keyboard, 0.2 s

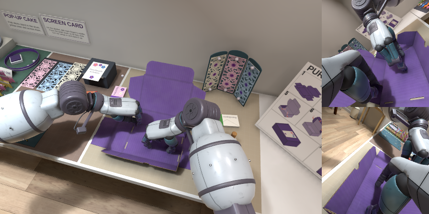R 14 723 401, 0 100 2, -97 -1 23, 35, tips 21 19 153, 21 95 155, 8 55 93. L -75 688 494, 30 93 21, -94 33 -11, 0, tips 15 -50 151, 26 -66 155, 9 -56 78. Base. Camera 745, 2 77 63, 100 -3 0

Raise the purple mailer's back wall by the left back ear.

R> z4 index -1 1 -1 L> d3 f6 s6 i2 q3 l1
